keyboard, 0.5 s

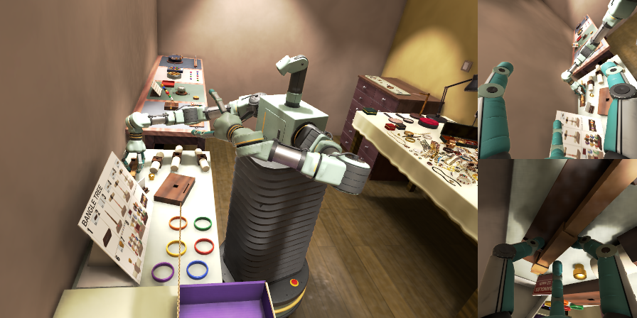R -420 860 1308, 3 96 -28, 99 0 12, 46, tips 0 -32 147, 27 15 147, -27 15 147. L -39 392 954, -47 7 88, 82 40 41, 142, tips 0 82 147, 71 -41 147, -71 -41 147. Base. Camera 890, 6 49 87, 99 -11 0

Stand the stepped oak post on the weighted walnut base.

R> f1 x30 thumb 0 9 0 index -7 -4 0 middle 7 -4 0
